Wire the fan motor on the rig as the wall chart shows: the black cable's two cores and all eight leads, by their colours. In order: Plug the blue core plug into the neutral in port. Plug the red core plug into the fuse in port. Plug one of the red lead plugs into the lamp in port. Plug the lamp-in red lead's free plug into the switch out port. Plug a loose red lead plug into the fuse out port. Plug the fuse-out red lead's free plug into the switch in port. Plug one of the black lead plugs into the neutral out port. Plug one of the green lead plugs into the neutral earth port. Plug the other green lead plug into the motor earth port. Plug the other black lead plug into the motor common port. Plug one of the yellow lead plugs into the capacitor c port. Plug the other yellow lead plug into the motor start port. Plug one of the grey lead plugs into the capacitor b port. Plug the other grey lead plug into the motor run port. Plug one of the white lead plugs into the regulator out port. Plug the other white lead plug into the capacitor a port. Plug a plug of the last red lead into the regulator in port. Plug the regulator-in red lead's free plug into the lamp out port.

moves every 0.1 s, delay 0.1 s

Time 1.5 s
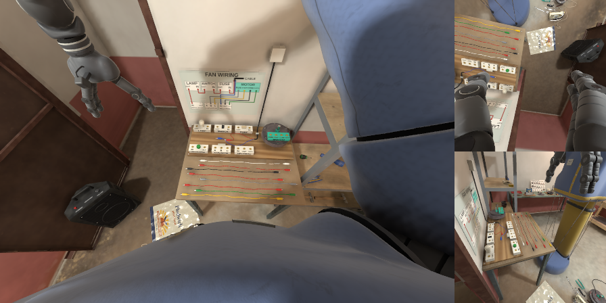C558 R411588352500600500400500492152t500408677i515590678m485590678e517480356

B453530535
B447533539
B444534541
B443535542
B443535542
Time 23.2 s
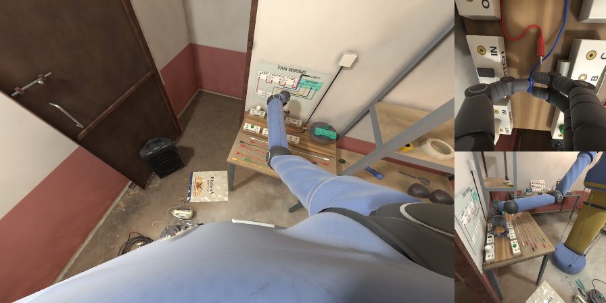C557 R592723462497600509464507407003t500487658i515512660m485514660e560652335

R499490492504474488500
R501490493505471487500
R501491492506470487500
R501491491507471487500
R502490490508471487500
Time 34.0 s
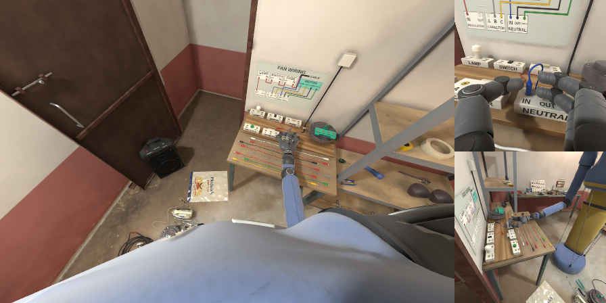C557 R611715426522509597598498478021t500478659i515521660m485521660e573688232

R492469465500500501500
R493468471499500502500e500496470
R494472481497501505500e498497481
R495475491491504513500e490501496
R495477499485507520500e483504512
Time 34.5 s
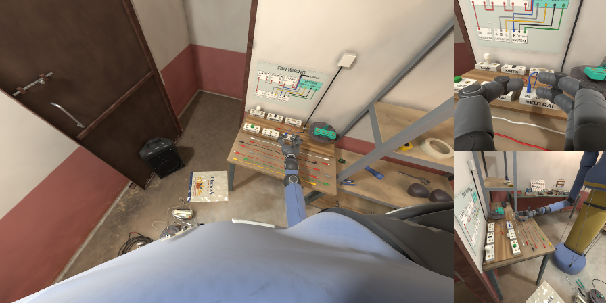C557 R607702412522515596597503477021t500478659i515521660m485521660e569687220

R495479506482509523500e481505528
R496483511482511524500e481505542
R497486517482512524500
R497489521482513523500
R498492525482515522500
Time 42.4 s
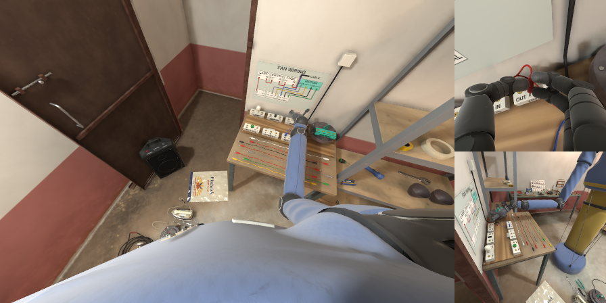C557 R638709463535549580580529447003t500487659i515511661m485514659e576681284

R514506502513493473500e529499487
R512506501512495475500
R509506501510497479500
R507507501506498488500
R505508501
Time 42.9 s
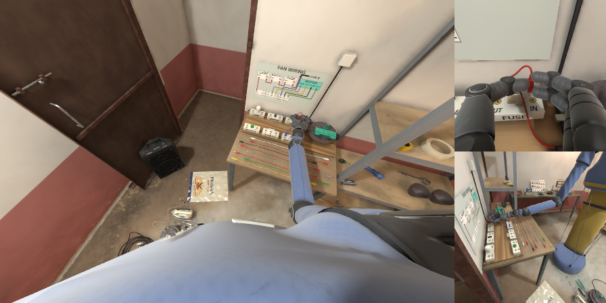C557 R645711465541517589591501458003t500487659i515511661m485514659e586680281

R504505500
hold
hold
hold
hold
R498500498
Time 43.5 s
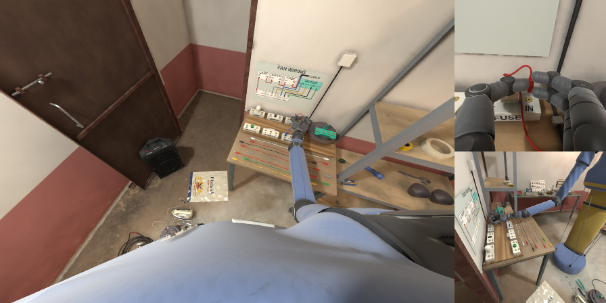C557 R646714465541516590591500458003t500487659i515511661m485514659e586680281

R497502497
R498504498
R500504501
R500503501
R500502499
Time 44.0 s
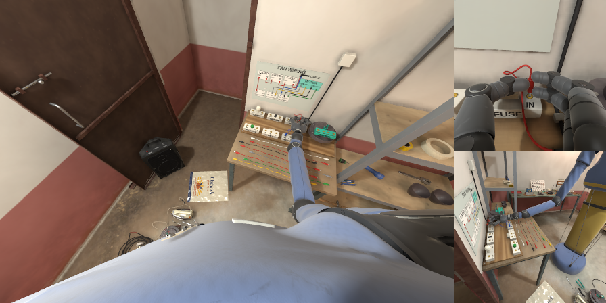C557 R646716465541516590591500458003t500487659i515511661m485514659e586679282

R499501498
hold
hold
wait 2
R499502498
R499505498
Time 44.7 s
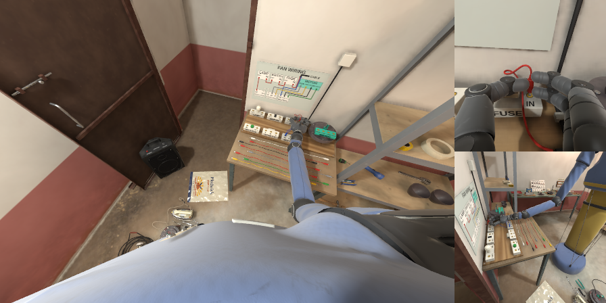C557 R646717465541516590591500458003t500487659i515511661m485514659e586679282

hold
R499501499
hold
hold
hold
Rt500504498i500496498m500498499
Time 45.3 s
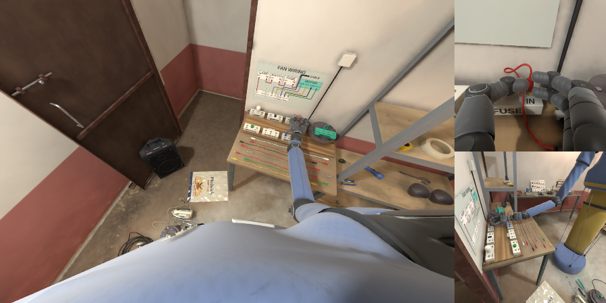C557 R646718465541516590591500458003t500487659i515511661m485514659e585679283

Rt500500501i500499500m500499500
Rt500498500i500502500m500502500
Rt500497500i500503500m500503500
Rt500495500i500505500m500505500
Rt500495500i500508500m500505500
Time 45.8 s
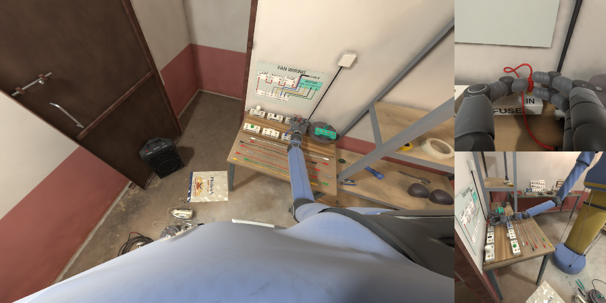C557 R646718465541516590591500458007t500484659i515512660m485516659e586679283

Ri500508500m500502500
Ri500507501m500500501
Ri500502500
Ri500499500
R500494500
R502487502
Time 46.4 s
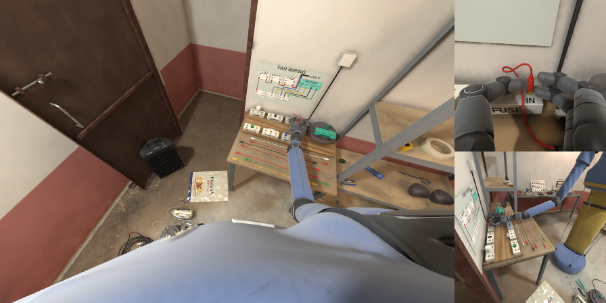C557 R646719465541516590591500458017t500480659i515520660m485518660e585679283

R503486502
R501491501
hold
hold
hold
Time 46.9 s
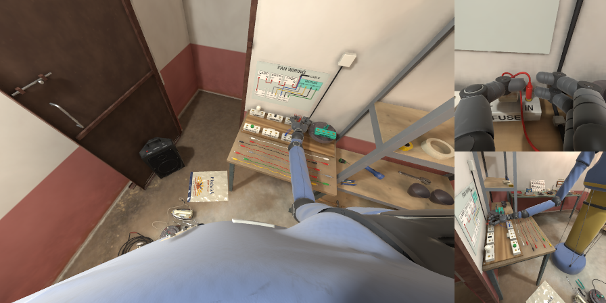C557 R647715466541516590591500458016t500480659i515519660m485518660e586679283

Rt500505500i500495500m500495500
hold
Rt500505500i500495500m500495500
Rt500501500i500495500m500495500
Rt500498500i500495500m500500499
Ri500495500m500500499
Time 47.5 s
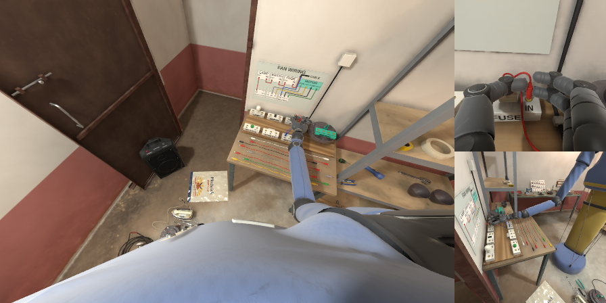C557 R647715466541516590591500458007t500483659i515512660m485514661e586679283

Ri500495500
Ri500495500
Ri500495500
Rt500502499i500499499
Rt500508496i500496497m500495498
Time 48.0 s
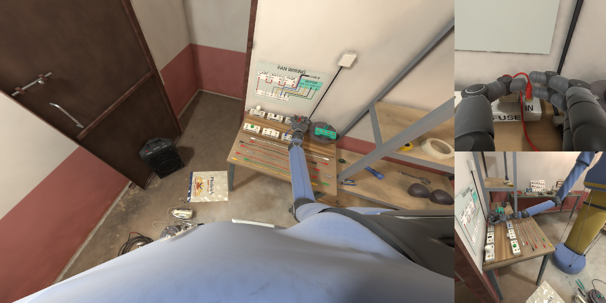C557 R647715466541516590591500458006t500482659i515506661m485514660e586679283

Rt500511494i500494495m500492496
R500498499t500509495
R500499499t500508496i500494497
R500502499
R499506499
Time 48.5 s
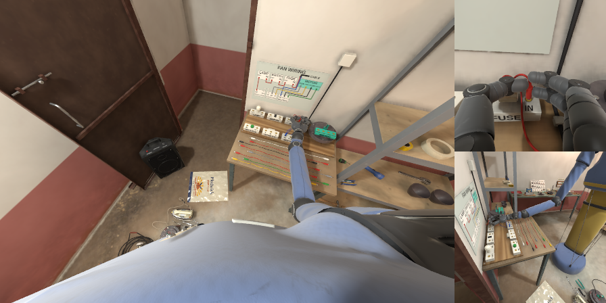C557 R647716466541516590591500458001t500486657i515505659m485513660e586679283

R499509498t500509495i500493496m500491496
R499512498t500511494i500491495m500490495
R499511498t500513493i500490494m500488494
Rt500515492i500489494m500487493
R499506498t500516490i500488492m500485492
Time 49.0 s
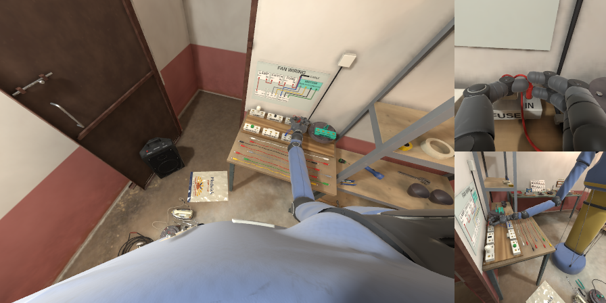C557 R648717467541515590591500458000t500486657i515504659m485513660e586679285

R499501498t500517490i500487492m500484492e504499501
R499499499e504499500
R500499499500500499500
R499499498
hold
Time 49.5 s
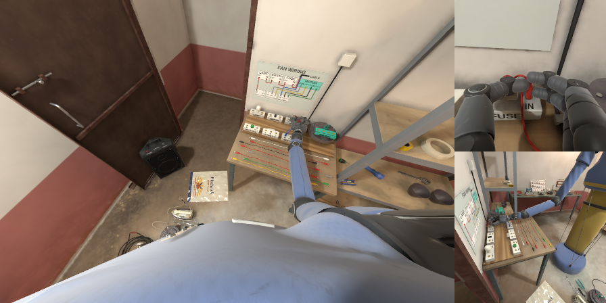C557 R647717466541516590591500458000t500487657i515503659m485513660e586679284

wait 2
Rt500515491i500490493m500486492
Rt500506496i500501498m500494496
Rt500495501i500513501m500504500
Rt500491502i500516501m500507500
Rt500490502i500515501m500508500
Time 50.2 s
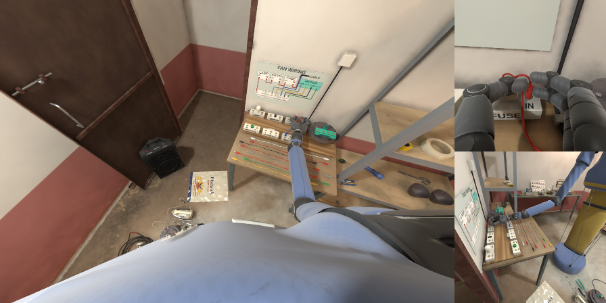C557 R647717466541516590591500458006t500484658i515511659m485515660e586679284

Rt500493501i500508501
Rt500498500i500503500m500502500
hold
R498497496t500501500
R496495491
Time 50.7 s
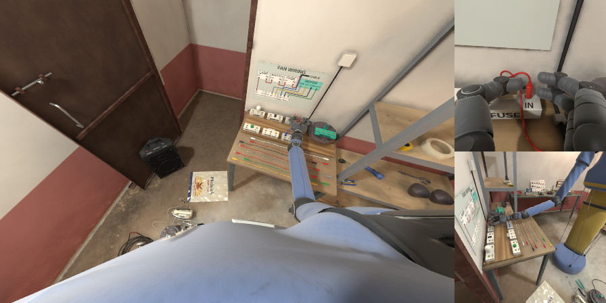C557 R647717466541516590591499458022t500477659i515521660m485521660e586679283

R493493484
R489490477
R486482471
R485473467e497509464
R486468468e500507465
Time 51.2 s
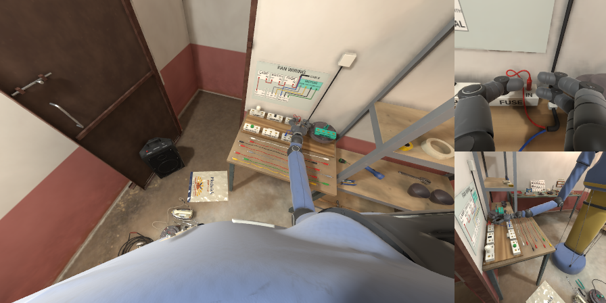C557 R641710453541516590591499458021t500477659i515521660m485521660e584684268

R490469471e501505470
R496473473494500496500e507502475
R500475471483501489500e517499479
R504477468475500484500
R506481465472498484500i500499500
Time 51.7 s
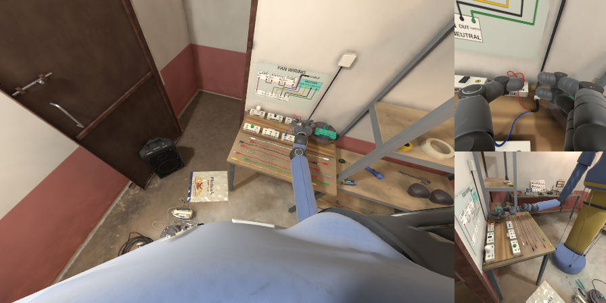C557 R639697438544529585589479460021t500477659i515521660m485521660e590684254

R511484463471496485500
R514487462471495486500e545486489
R517491460470493487500e549483490
R520495459470492489500e546482489
R521499458470490491500
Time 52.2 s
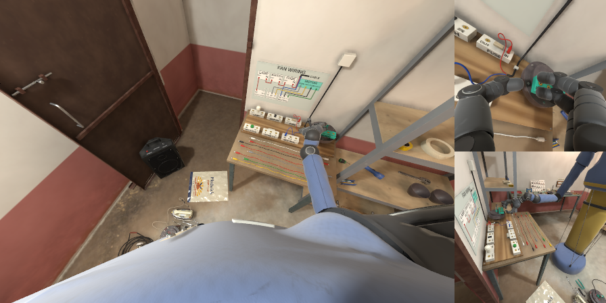C557 R647693417547558567583444490021t500477659i515521660m485521660e611677246

R523502458470488493500
R524505458470486494500
R525509458471485496500
R525513460471483499500
R524518461472482501500
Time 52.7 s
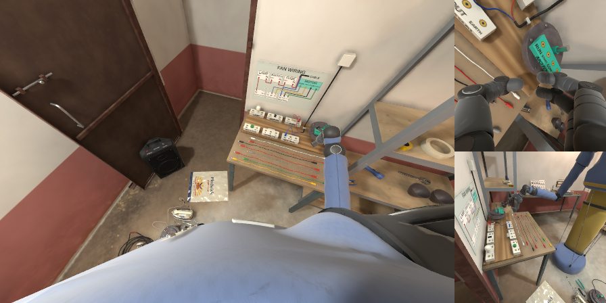C557 R659698395539582542573445540021t500477659i515520660m485521660e600681248

R522523465473481503500
R522526468475479505500
R520530472477478507500
R517534476478477509500
R513534482481479509500
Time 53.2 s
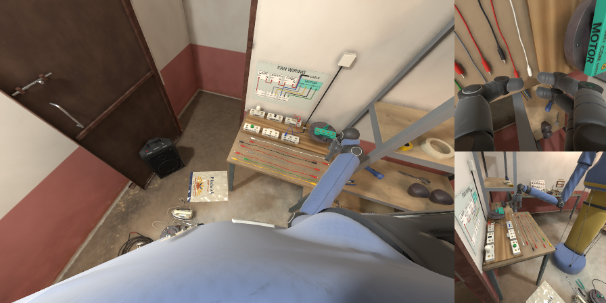C557 R670714378519597515552477582021t500477659i515520660m485521660e579683273

R508532489486483508500
R504526493492489506500
R501519496496495503500
R500511498
R499504499
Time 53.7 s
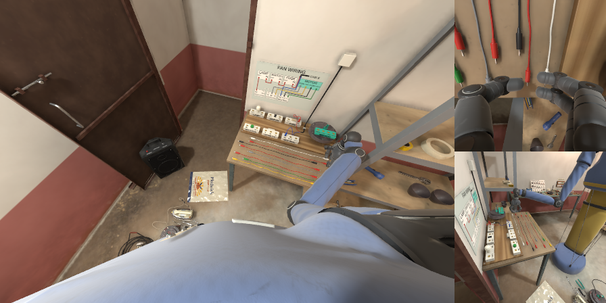C557 R672727374509600504537493593021t500477659i515520660m485521660e581681280

hold
hold
hold
hold
R498506498t500502499i500499500m500499500
R497513498t500506497i500496498m500496498
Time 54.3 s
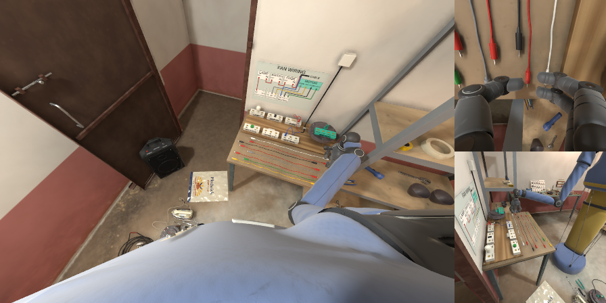C557 R672728374509600504538493592020t500478659i515520660m485521660e582681279

R498515498500501500500t500502499i500498500m500498500
R499511499t500506497i500495498m500495498
R500509499t500500501i500499500m500499500
R499507499t500498502i500502501m500501501
hold
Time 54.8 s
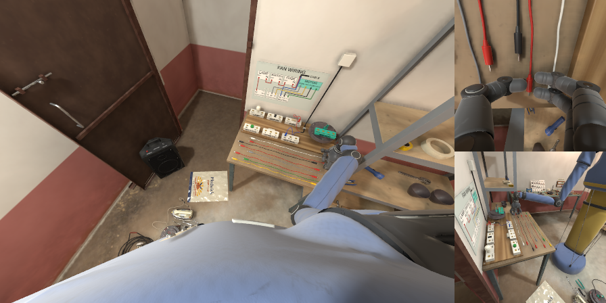C557 R672735374509600503538494592013t500482658i515517659m485517659e584682275

hold
R499498499
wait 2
Rt500505500i500496500m500495500
hold
Rt500505500i500495500
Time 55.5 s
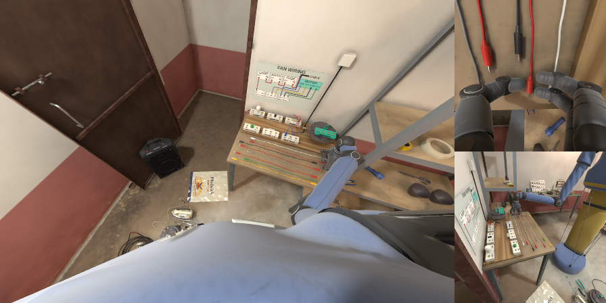C557 R672735374509600504538493592012t500482659i515517660m485517660e584682275

Rt500504500i500495500m500495500
Rt500503500i500495500m500495500
Rt500498500i500495500m500501500
Rt500500499i500500499m500499500
Rt500503498i500499499m500498499
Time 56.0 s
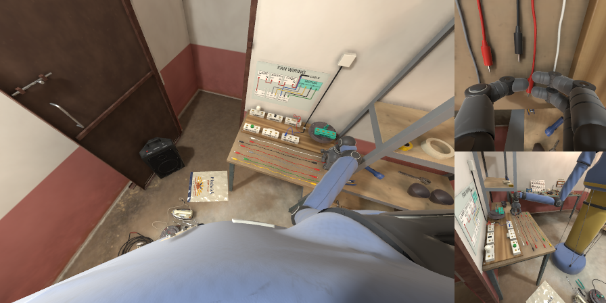C557 R672735374509600504538493592005t500485659i515511660m485513660e584682275

R499498499
R499495499
R499492499m500497499
R500490499i500498499
R499488500t500503498m500496498
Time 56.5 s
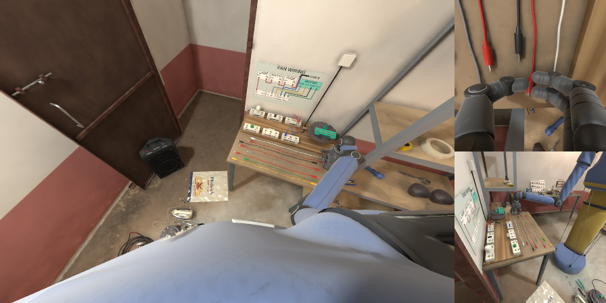C557 R672734374509600504538493592004t500486658i515512660m485513660e583682276

R499486500t500504498i500497499
R499487499m500495498
Rt500505497
Rt500506497i500496498m500494497
hold
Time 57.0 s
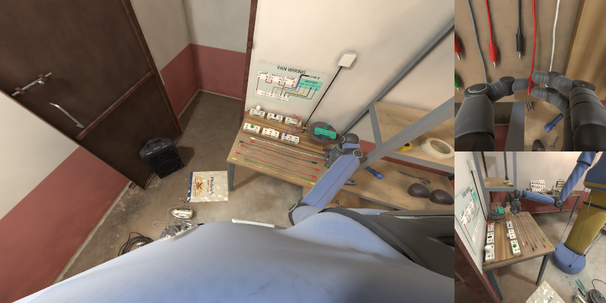C557 R672729374509600504538493592004t500486658i515512660m485513660e582682278

hold
Rt500507496i500495497m500493496
hold
R499498500
hold
hold
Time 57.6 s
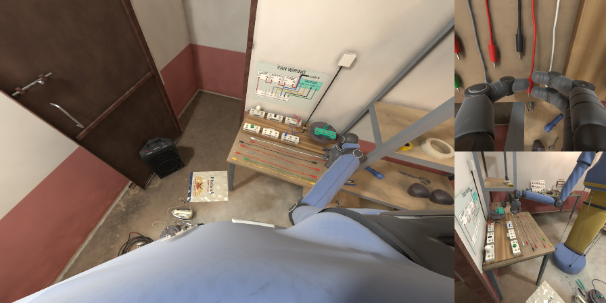C557 R672729374509600504538493592004t500486659i515512660m485513660e582682278

hold
R498482502
R495466505501501500500
R487455512506510502500
R479453518511520503500
R471454526513525504500e467496523
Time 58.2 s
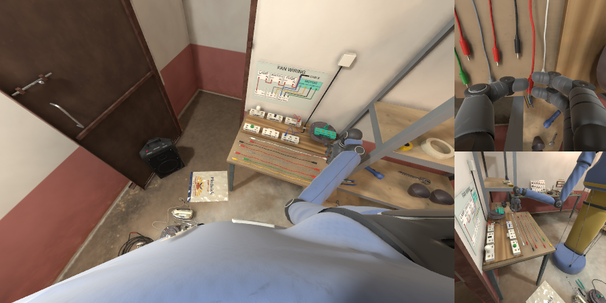C557 R668716378507599509547489587004t500486659i515512660m485513660e572681287

R465460531514525504500e469497517
R461467536514523504500
R459473538514521503500
R457478540514518503500
R457482540514516503500
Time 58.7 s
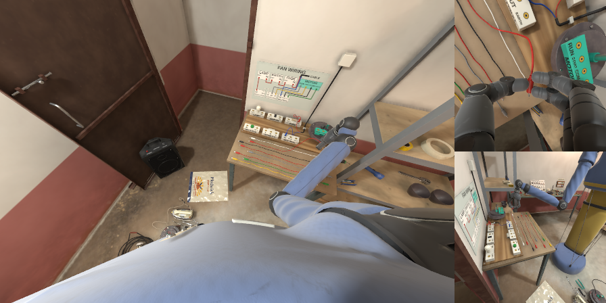C557 R650698396509595530579474556004t500486659i515512660m485513660e559681289

R456485541515515503500
R455488542515513503500
R455492543515511503500
R455494543515510503500
R456497543515509502500
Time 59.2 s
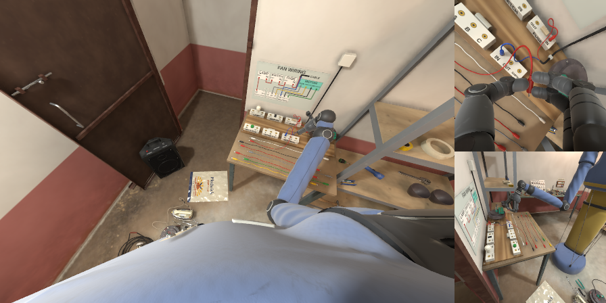C557 R628692420514585550591469527004t500486659i515511660m485513660e561684280

R456499543516508503500e519502487
R456502544517506503500e508501495
R456504545517505504500e493500502
R456506545518503504500e480500507
R457508545519501505500e471499509
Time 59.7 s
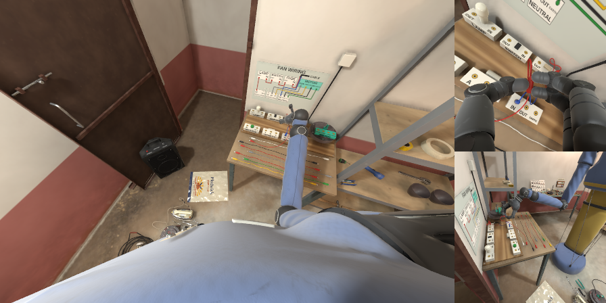C557 R608692442518572567595469508004t500486659i515511660m485513660e566684277

R459512545520499506500e465498510
R462515546521497507500e468496513
R464519546523493509500e479495516
R467523544524489511500e494494520
R474525539524485513500e513491527
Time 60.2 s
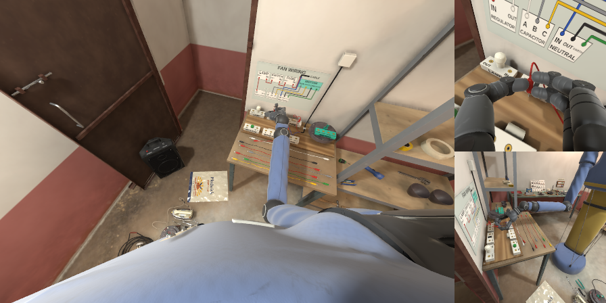C557 R588698468508546588598479502004t500486659i515511660m485513660e553683283

R480524534522483514500e529487535
R486523530515486511500
R488522528508492506500
R491516522503496502500t500507497i500495498m500492496
R494510515
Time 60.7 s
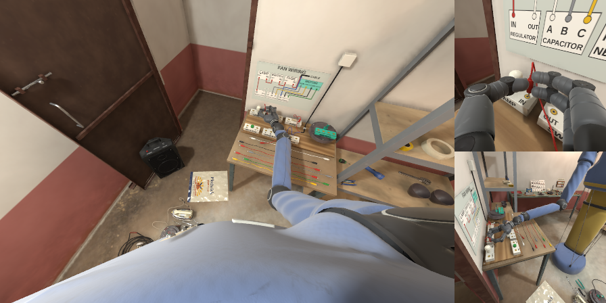C557 R576711489482515597598495519004t500486659i515511660m485513660e561675302

R498503506
R499500501
Rt500508496i500494497m500493497
hold
hold
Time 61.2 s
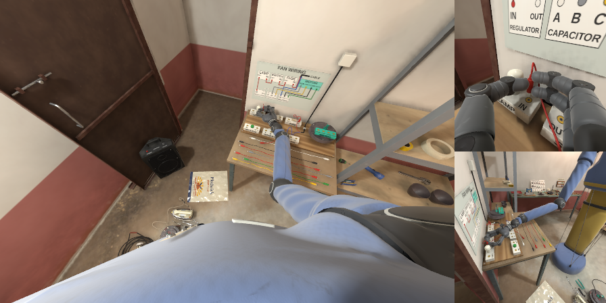C557 R576713492481515597598495520003t500487659i515511660m485513661e563674305

R500501498
R501504496
R500505498
R499504501
R499503501
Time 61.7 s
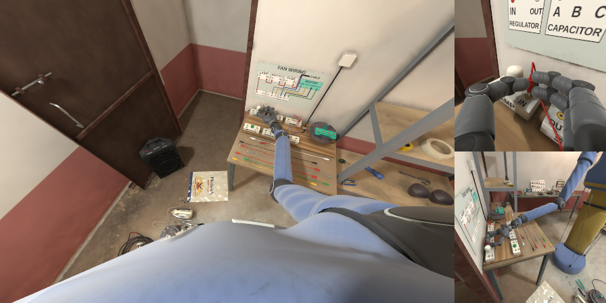C557 R577716491481515597598495520003t500487659i515512661m485513661e563673305

R500503499
hold
hold
hold
hold
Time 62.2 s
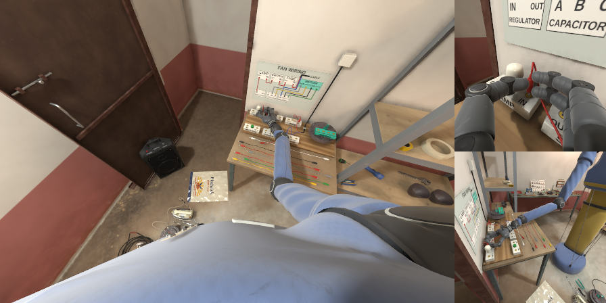C557 R577717492481515597598495520003t500486660i515511661m485513661e564673306

hold
R500500498
R500501497
R500503497
R500506498
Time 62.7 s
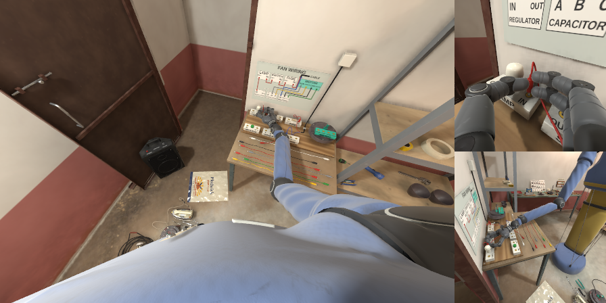C557 R577717492481515597598495520003t500486660i515511661m485513661e564673306

Rt500508494m500492496
hold
hold
hold
hold
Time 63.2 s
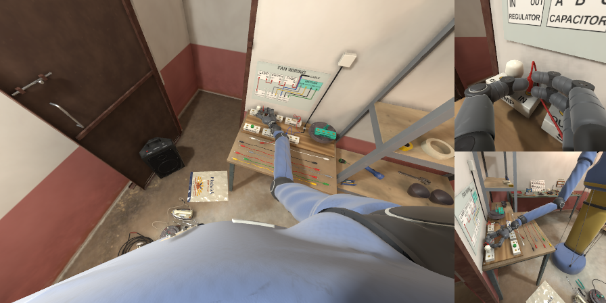C557 R577718492481515597598495520003t500486660i515511660m485512661e564673306

Rt500508495i500495497m500494497
Rt500502497i500500498m500499498
Rt500496498i500505499m500504499
Rt500494500i500507500m500506500
Rt500494500i500508501m500506500
R499500498i500506501
Rt500499500i500503501
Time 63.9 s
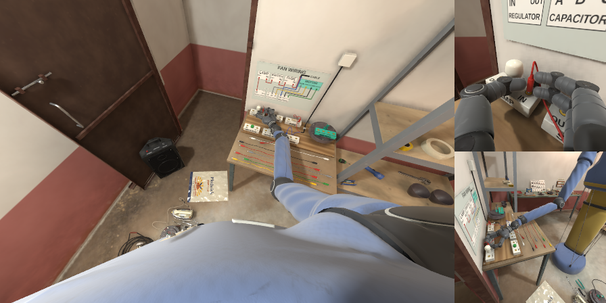C557 R577719491481515597598495520015t500480658i515518660m485518660e564673306

Ri500499500
R499494499501498498500i500499500
R499486501502493493500
R500485503503489488500
R500490503504488487500
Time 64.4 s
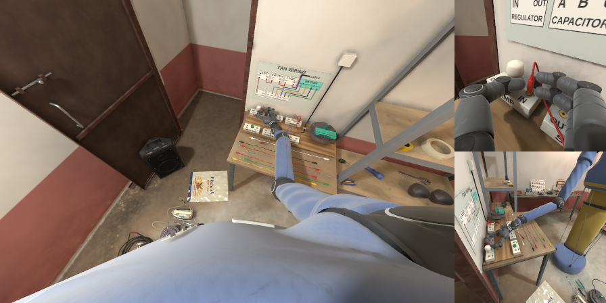C557 R577716492476515596596488526017t500480659i515519660m485519660e570672307

R499497502503490490500
R499497500
hold
hold
hold
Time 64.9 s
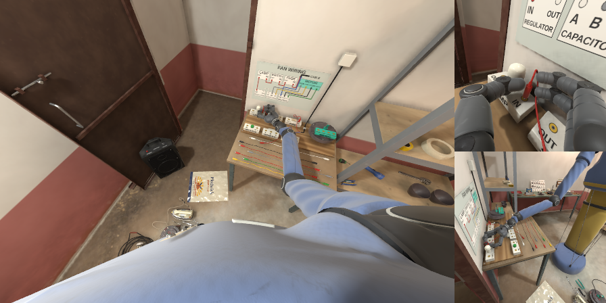C557 R576715493468516593591477535017t500480659i515519660m485519660e576669309

hold
R500500499
hold
R499499499
hold
